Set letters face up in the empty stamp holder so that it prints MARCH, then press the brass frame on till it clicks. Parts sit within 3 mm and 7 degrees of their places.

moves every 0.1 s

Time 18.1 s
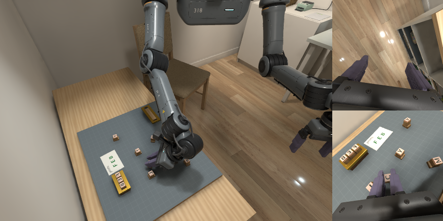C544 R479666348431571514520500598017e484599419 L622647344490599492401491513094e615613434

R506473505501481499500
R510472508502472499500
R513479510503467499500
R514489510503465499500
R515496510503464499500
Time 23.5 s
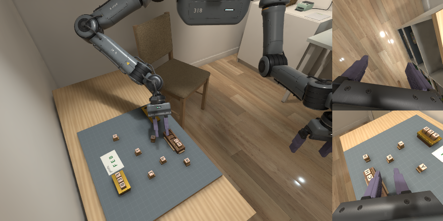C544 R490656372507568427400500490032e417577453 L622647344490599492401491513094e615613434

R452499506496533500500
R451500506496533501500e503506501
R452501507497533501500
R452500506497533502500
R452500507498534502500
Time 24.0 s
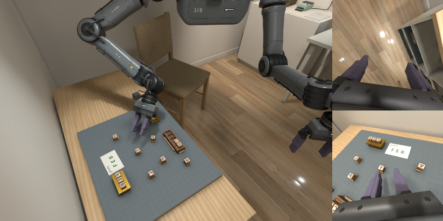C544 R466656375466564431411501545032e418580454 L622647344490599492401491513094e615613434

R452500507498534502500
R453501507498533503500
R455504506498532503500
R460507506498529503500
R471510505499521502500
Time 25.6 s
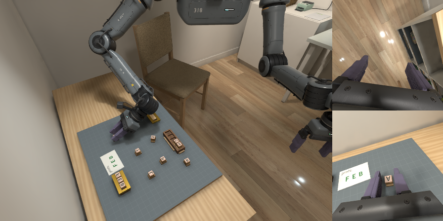C544 R437667380425559470463500593032e428593452 L622647344490599492401491513094e615613434

R500502500
hold
R500500500500500500468
hold
hold
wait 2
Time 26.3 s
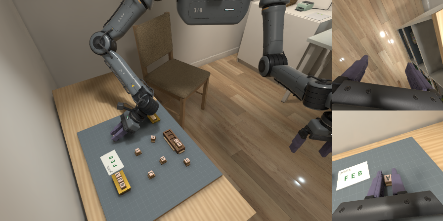C544 R437668380425559470463500593018e428593452 L622647344490599492401491513094e615613434

hold
hold
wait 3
R503492500500496500500
R507484499500490500500
R511479498501482500500
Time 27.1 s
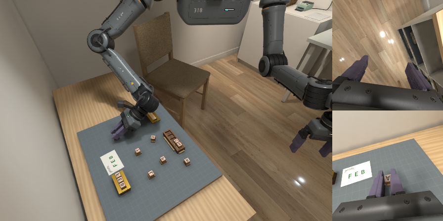C544 R438664380427559465456500590018e425590451 L622647344490599492401491513094e615613434

R518480499502474500500
R523485499502469500500e480475512
R524490498502466500500e482480519
R525495498502465501500
R525499498502465501500
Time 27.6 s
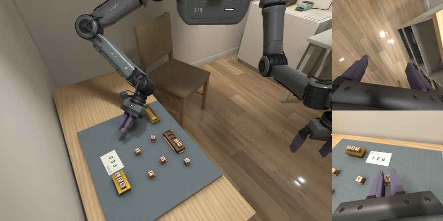C544 R450657379457560433414496551018e415577459 L622647344490599492401491513094e615613434

R526500499502465500500
R527501500502465500500
R526501500502465501500
R526501500502465501500
R526500501501464502500
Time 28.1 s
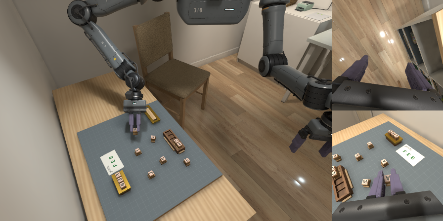C544 R465657379505563422401493488018e409566466 L622647344490599492401491513094e615613434

R526500501501464502500
R525501500501465502500
R525501500501465502500
R524500501500465502500
R524500502500465502500
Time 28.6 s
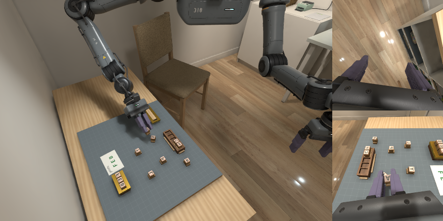C544 R477657380546564439426490434018e408562465 L622647344490599492401491513094e615613434

R524500502500465502500
R524500501500465502500e510504470
R524500501500466502500e513503465
R524500502499465502500
R524501503499465502500
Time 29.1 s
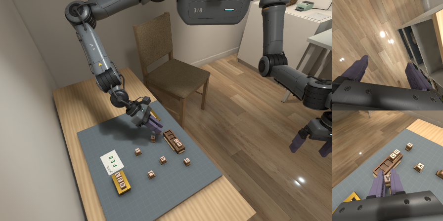C544 R492657381573566484490487401018e414564448 L622647344490599492401491513094e615613434

R523502503499466502500
R522503502499467501500
R520504502499469501500e538493450
R515506502499476501500e535485457
R509507501499484501500e528484468
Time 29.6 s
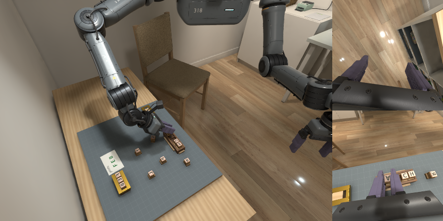C544 R503659383569568525546485412018e432562423 L622647344490599492401491513094e615613434

R503505501e514491484
R501502500500498500500
hold
hold
hold
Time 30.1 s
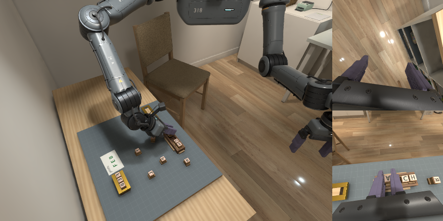C544 R504660382567568529552485416018e436560418 L622647344490599492401491513094e615613434

hold
R500503500
R500506500500500501500
R500506502
R500505503501500500500
R500505502507501498500
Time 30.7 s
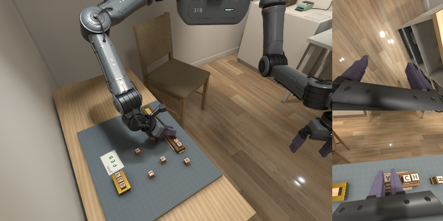C544 R504662383567568530552486416018e437561418 L622647344490599492401491513094e615613434

R500504499513501497500
R500503497513500498500
R500502497510500498500
hold
R500501500
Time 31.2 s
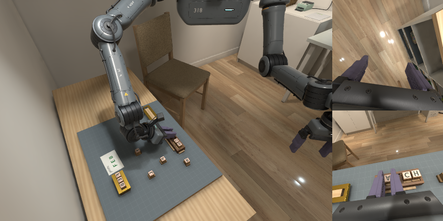C544 R504664382570559541551500414018e446566413 L622647344490599492401491513094e615613434

hold
hold
R500500500500500500515
hold
hold
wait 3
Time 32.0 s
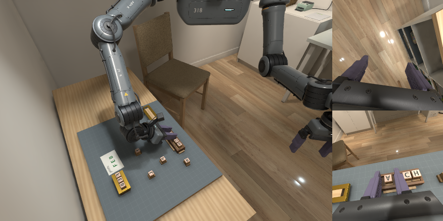C544 R504664382570559541551500414033e446566413 L622647344490599492401491513094e615613434

hold
hold
R501492498
R502483495
R507480485499500502500
R513483474498501504500
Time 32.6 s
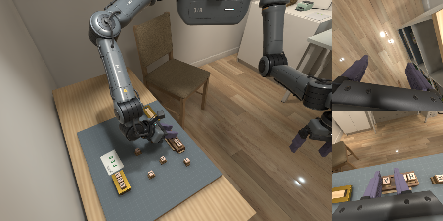C544 R504660381570559541551500414033e446562412 L622647344490599492401491513094e615613434

R520489461497502505500
R523496454497503506500
R523503453497503506500
R521508457497502505500
R516512469497502504500
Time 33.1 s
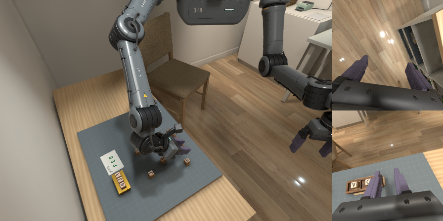C544 R516657356564568535547500412033e469564403 L622647344490599492401491513094e615613434

R510512481498501503500
R503508492
R501503498
hold
hold
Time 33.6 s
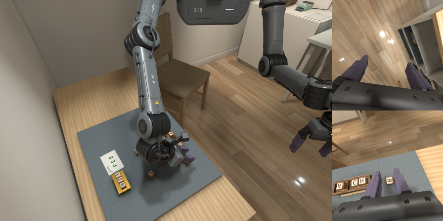C544 R519660351563571533546500411033e478568402 L622647344490599492401491513094e615613434

R500508500
R499516499
R500518500e509517505
R500515500
R499509500
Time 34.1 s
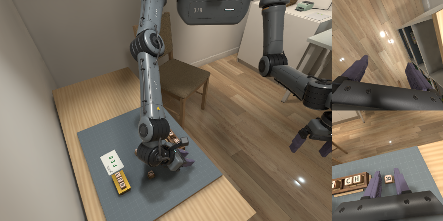C544 R519667351563571533546500411033e482576405 L622647344490599492401491513094e615613434

hold
hold
R500500499500501500467
R500500500
hold
